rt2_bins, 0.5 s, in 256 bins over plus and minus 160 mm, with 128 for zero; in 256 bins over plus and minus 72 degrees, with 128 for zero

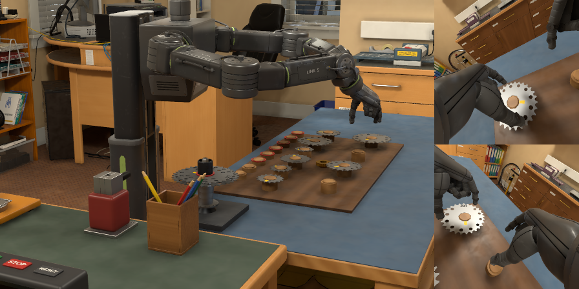R 624 -107 123, -9 28 -96, 96 30 0, 36, tips 13 6 106, 13 73 107, 5 36 60, -8 33 53, -18 33 48. L 624 21 99, 0 -22 -98, -100 1 0, 48, tips 13 2 105, 13 -80 105, 5 -37 62, -8 -34 55, -18 -33 50. Base. Camera 685 -2026 557, -24 94 -26, 97 25 -1

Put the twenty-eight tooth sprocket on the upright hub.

0 147 179 90 128 128 124 99 128 128 128 128 128 128 128 128 128 128 128 128 128 128 128 135 164 104 122 128 140 99 128 128 128 128 128 128 128 128 128 128 128 128 128 128 128 128 128 128
